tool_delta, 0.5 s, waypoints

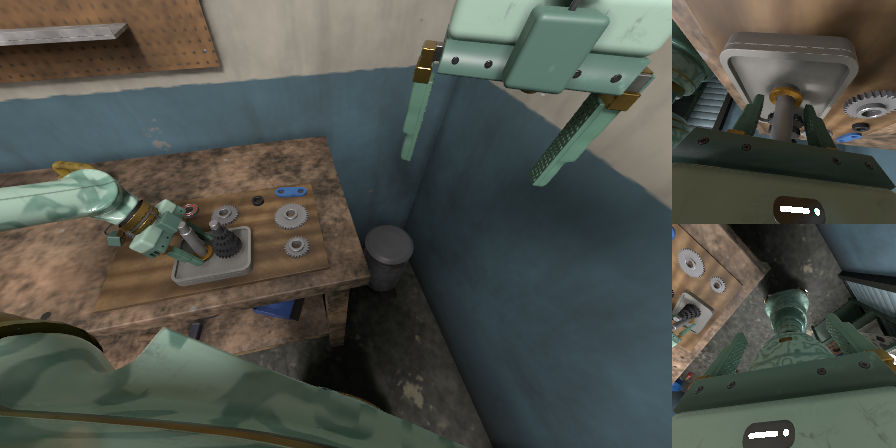R 131 144 195, 0 100 0, 95 0 -31, 110. L -315 486 310, 53 85 0, 0 0 100, 54. Base. Camera 543, 0 78 62, 100 0 0

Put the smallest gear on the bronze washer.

R500500500 L437502431503500505500 B500500500
